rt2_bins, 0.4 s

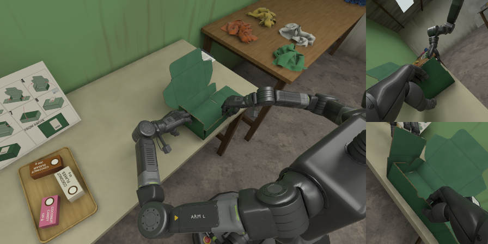R 460 -92 835, 9 5 -99, 84 54 10, 0, tips 17 43 124, 21 56 126, 2 50 124, -12 46 121, -27 50 109. L 478 165 880, 6 -52 -85, -10 85 -52, 58, tips 15 -11 125, 21 -83 125, 4 -85 125, -12 -85 122, -27 -86 109. Base. Camera 62 534 1644, 46 -40 -79, -55 -83 10

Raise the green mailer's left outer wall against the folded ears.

0 128 128 128 128 128 128 255 128 128 128 128 128 128 128 128 128 128 128 128 128 128 128 135 100 136 117 127 128 99 128 136 128 128 124 128 128 127 128 128 128 128 128 128 128 128 128 128
